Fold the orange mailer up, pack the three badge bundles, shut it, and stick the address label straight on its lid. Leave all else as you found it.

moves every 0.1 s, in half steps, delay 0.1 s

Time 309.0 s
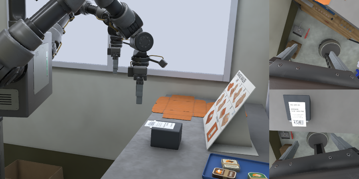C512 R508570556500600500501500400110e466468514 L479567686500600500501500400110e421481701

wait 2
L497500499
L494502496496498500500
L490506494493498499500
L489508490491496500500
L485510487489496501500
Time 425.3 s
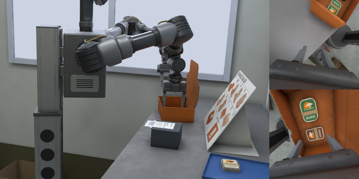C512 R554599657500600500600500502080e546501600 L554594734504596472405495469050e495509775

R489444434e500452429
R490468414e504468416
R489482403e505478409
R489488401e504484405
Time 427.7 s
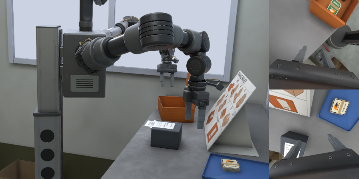C512 R562589542499600501526501403090e518505502 L554594734504596472405495469050e495509775

R580522426499530498500
R584524429499528498500
R585526431499528498500
R585526431497528499500
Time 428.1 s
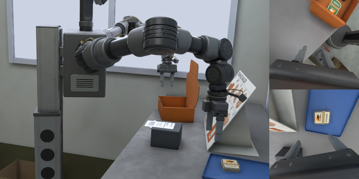C512 R577594527499600501504501400093e522508504 L554594734504596472405495469050e495509775

R565520447497522499500
R538510473
R513502494
hold
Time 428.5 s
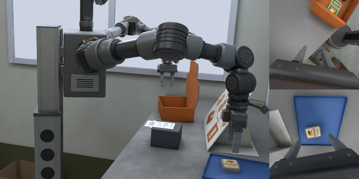C512 R589598516499600500489500401093e531512511 L555594734504596472405495469050e496509775

hold
hold
hold
R503500501
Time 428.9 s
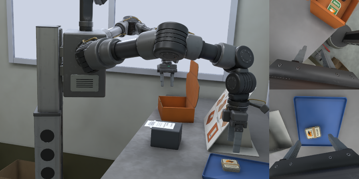C512 R589598516500600500490500401093e530512511 L554594734504596472405495469050e495509775

hold
R501500502
hold
hold
hold
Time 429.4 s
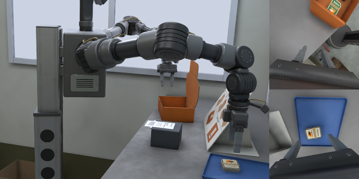C512 R590598516500600500490500401093e531512511 L554594734504596472405495469050e495509775

R499524503500502500500
R497550504500504500500
R497564504500504500500
R497560504500504500500
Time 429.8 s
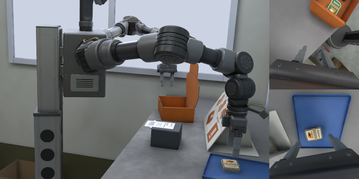C512 R589606517499600500488500401093e532516511 L554594734504596472405495469050e495509775

R499548503e501538493
R498536501e498536490
R499530498
R500526500
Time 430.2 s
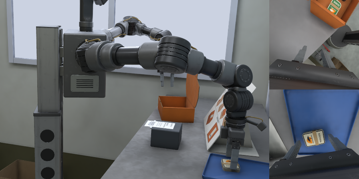C512 R589613517500600500487500401093e532522510 L554594734504596472405495469050e495509775

R500518500
hold
hold
R498498501502500499463
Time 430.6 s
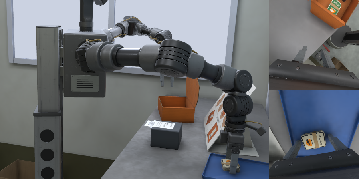C512 R589617517499600500487500401093e533524510 L554594734504596472405495469050e495509775

hold
R500500500500500500500
hold
hold
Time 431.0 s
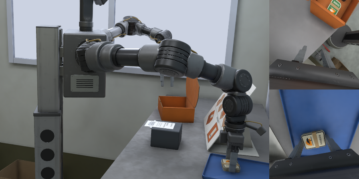C512 R589616517500600500487500401068e532524510 L554594734504596472405495469050e495509775

hold
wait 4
R498498501
hold
hold
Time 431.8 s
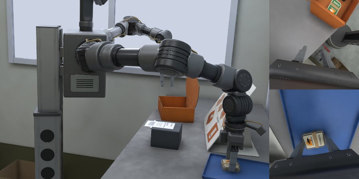C512 R589616517500600500487500401065e532524510 L554594734504596472405495469050e495509775

hold
R500476500
R500452500
R500436500
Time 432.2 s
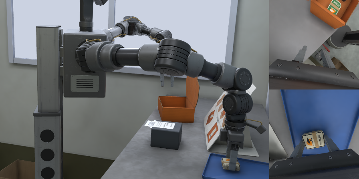C512 R589612517500600500487500401065e532522510 L555594734504596472405495469050e495509775

R493436503500498500500
R472438524500490500500
R447440547500482500500
R431436559500476500500e458456471
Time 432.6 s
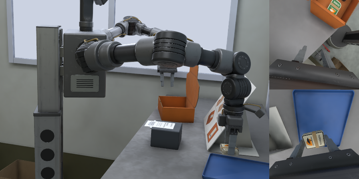C512 R586601520500600500491500400065e529517508 L555594734504596472405495469050e495509775

R427436561500474500500e463448482
R428438563501474502500e464442489
R427440566501474502500e468448493
R428442567501472502500e475454499
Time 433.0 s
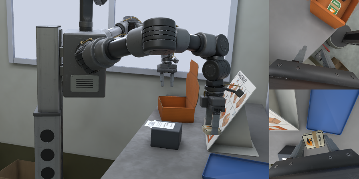C512 R570587534501600500511500401065e519505503 L554594734504596472405495469050e495509775

R430446571501470502500e479450508
R432454577501466502500e488450517
R436460584501462502500e499454525
R442470592502458504500e511460532
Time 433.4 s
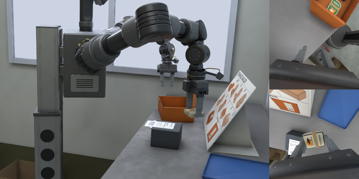C512 R556577549501600500533499406065e516496505 L554594734504596472405495469050e495509775

R446478596501456502500
R451486601501454502500
R453492606501452502500
R457498609501450502500
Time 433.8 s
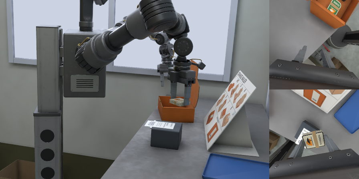C512 R546574569501600499561499421065e521488515 L554594734504596473405495469050e496509775

R461502609501448502500e545466585
R467506609501448502500e550478591
R475510610501446502500
R487516608501446502500
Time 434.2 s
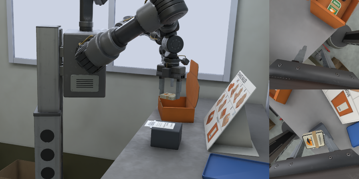C512 R540574588501600499583499444065e528484528 L554594734504596472405495469050e495509775

R502524606503448501500
R520532599503450501500
R537538591503452501500e542524593
R547542584500452500500e537526591
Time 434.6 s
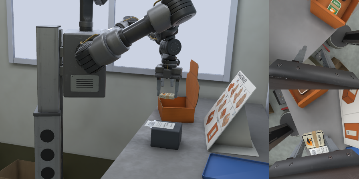C512 R543580610500600499598500481065e541486554 L554594734504596472405495469050e495509775

R548542577502456499500e531528583
R532528549502472499500
R514512520
hold
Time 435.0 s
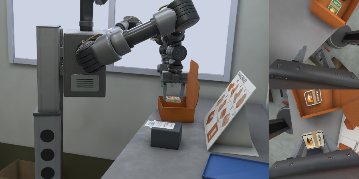C512 R549586621500600500600500502065e545490565 L555594734504596472405495469050e496509775

hold
hold
R506504541
R512508585
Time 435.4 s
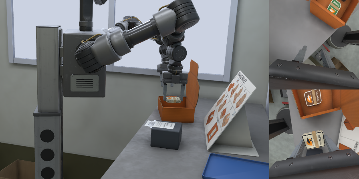C512 R550586623500600500600500501065e546490567 L554594734504596473405495469050e496509775

R511510612
R510510610
R511512608e492516604
R511520599e488520601
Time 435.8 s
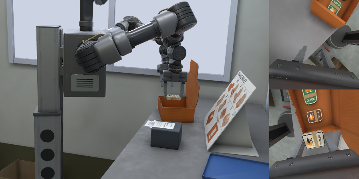C512 R552589645499600500600501501065e546494588 L554594734504596472405495469050e495509775

R513546578
R513574551
R516596524
R514596507
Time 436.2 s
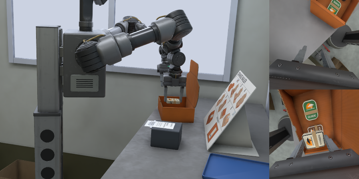C512 R555602657499600500600501501065e547505602 L554594734504596472405495469050e495509775

R507568497
R503536496
R501516497
R500514500
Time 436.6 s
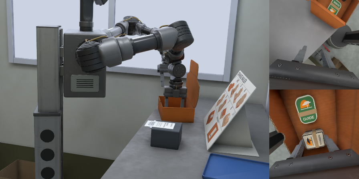C512 R556611657500600500600500501065e549511603 L554594734504596472405495469050e495509775

hold
hold
R499500498
hold
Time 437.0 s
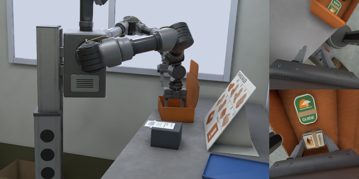C512 R556613657500600500600500501065e549513603 L554594734504596472405495469050e495509775

hold
R500500500500500500514 L499498456495512498520
R500494500 L496496413488522494540
R497462499e491466500 L495496387486528493500
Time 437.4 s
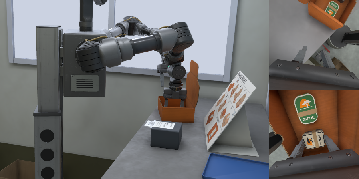C512 R556613657500600500600500501067e549513603 L554594726504595469403496476057e497509774

R495424498 L495494387486528493540
R493402499 L494494385486530493539e535502472
R486404498 L494494394486528493500e535502470
R462420485503502501500 L497496433491518495500
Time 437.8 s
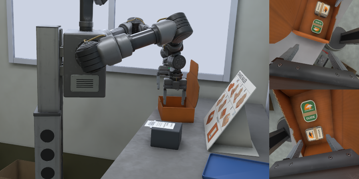C512 R554596657500600500600500501079e546500601 L553593704501592460400499496110e504510768

R436432473509506500495 L499498474
R424440461515510499500
R427442453519512498490e498460408
R452450436531518494500e502472373
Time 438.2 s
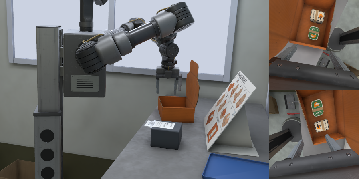C512 R543584651501600508600499497068e545493591 L553592700500591458400500499110e506510767

R481460423541524489492
R513474412549530486500
R534484409550530485491
R546490411550530485500
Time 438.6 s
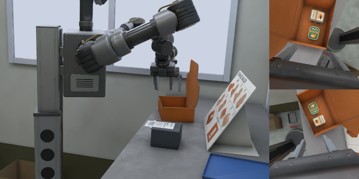C512 R542577634516591538597494476050e545494551 L553592700500591458400500499110e506510768

R553492415550530485492 L500500500
R559494419550530483500
R566498420550530483493e418622327
R577506430549530481500e408626353
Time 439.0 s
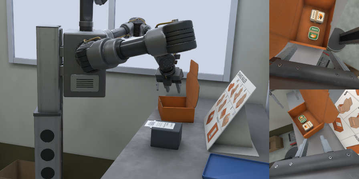C512 R551575619533574559590495457036e538509522 L553592700500591458400500499110e506510768

R588514447545528483497
R593524476533522485500
R597534503523516487500
R593542527515512490500
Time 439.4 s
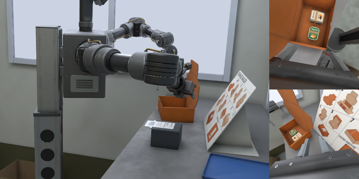C512 R569579610551551569580499441032e523531500 L553592700500591458400500499110e505510768

R585542535512508492500
R552526526506504495500
R519510513503502496497
R501498506502500499500
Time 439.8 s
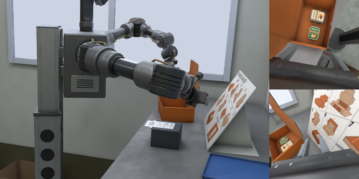C512 R583586615557545569577500436032e528542505 L553593700500591458400500499110e505510768

hold
hold
hold
hold
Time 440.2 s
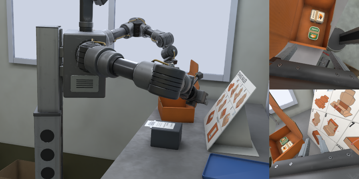C512 R583585615557544569577500436029e528542505 L553592700500591458400500499110e505510767

R498500501
hold
hold
L517524494
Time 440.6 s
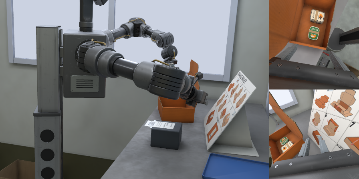C512 R583585615557544569577500436029e529542506 L553592700500591458400500499110e505510768

L532544487
L527544487
R504504505 L513526494
R520514528e525506526 L499516498
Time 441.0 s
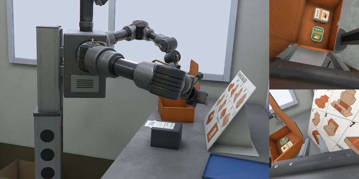C512 R583586615557544569577500436029e529542506 L558600698500591458400500499110e510515764

R531526552500500500512e544514550 L497514499
R518530556e540520552 L498520501
R491522542500500500531e523516529 L500526500
R464510522
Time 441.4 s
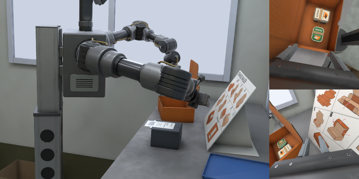C512 R586590624557544569577500437037e535545513 L557600698501590457400500499110e510515764

R451502514500498500522
R457498527500486500500 L500526500
R472494538500472500500
R488492539500462500500
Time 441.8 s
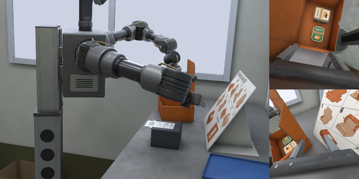C512 R578590628553544572581500441066e536546514 L557600698501590457400500500110e510515765

R497492537501458502500
R499494536501458502500
R501494539500460500500
R500494542500460500500e526484536
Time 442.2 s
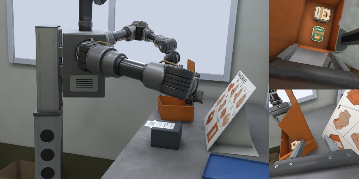C512 R576589636528544585595499469066e539544518 L557600698501590457400500500110e510515765

R501496544501460502489e529484542
R506496546501460502500e534484553
R509496547500464500464
R513498541500478500500
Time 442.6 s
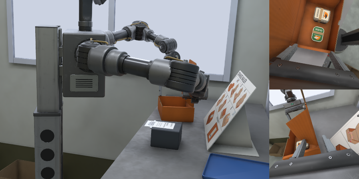C512 R576587645503544590600499497041e545541528 L557600698501590457400501500110e510516764

R512502534498492501466
R511504523
R509502514
R506504508501500502500
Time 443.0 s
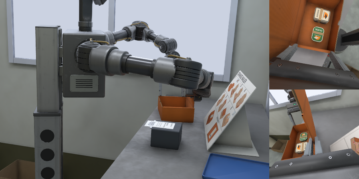C512 R577587649499544590600499501007e548540533 L557600698501590457400500500110e510516765

hold
hold
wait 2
R502506504500502500522
R497506499500502500540
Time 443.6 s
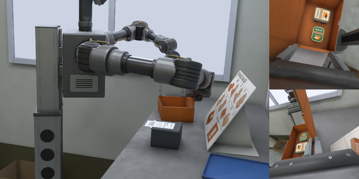C512 R577587649499544590600500502006e548541533 L557600698501590457400500500110e510516765

R494504487500504500540
R493504472500508500540
R499502452500516500540 L499526503503500501500
R500504440498522501540 L499522503
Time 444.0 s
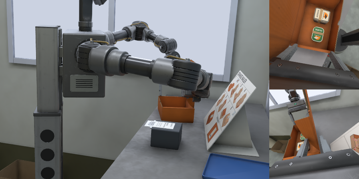C512 R576587644504544590600499496052e545541527 L557600698501590457400500500110e510516765

R497506442489520501540 L497502504
R487508455481512502530 L494480512503498501491
R477510475470502503500e502452499 L494456538500496500500
R465512492464494504505e517440525 L495440569496494497465e448468540
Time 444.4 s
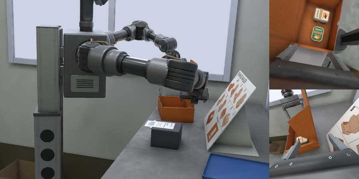C512 R574588634512551585599500487096e540539520 L557598699500590457400500499110e509515765

R459510502461490503500 L508450582491490495500e443482547
R461512503461490503504 L527468580484484494460e450504544
R463514502461492503500 L551484565474476492470e459528539
R464514499461492503503 L569488547468468489470
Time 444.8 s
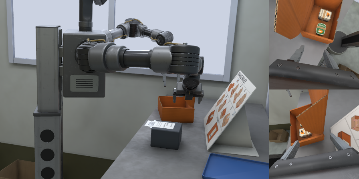C512 R567590634506572570600499493104e544528526 L560589715507586450401503490059e499512774

R462512498461490503500 L577492527463460487500
R463512502463490502500 L575494513461458483494
R472526511468492502500 L569498500458456482500
R482540522477494502500 L561502493456456483500
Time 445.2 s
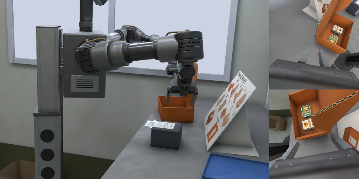C512 R559593634501587549600499499107e549517539 L575587720530570435407506463031e493522780

R492540520487496502500 L551508487456456483500
R496526511 L544508486459458484500
R500516500 L525502488472470489500
R497514499500500500500 L510498493
